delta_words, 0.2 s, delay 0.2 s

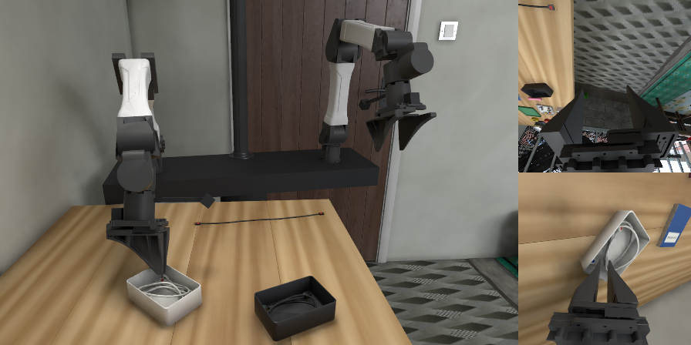R -187 400 573, 0 91 -41, -5 -41 -91, 13. L 324 247 860, 8 93 -36, 92 7 40, 75. Camera 1249, 0 34 94, 100 0 0

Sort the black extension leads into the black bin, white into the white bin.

R right 18 up 12 near 38 tipnear 3 ccw 17 tipleft 7 L tipaway 0
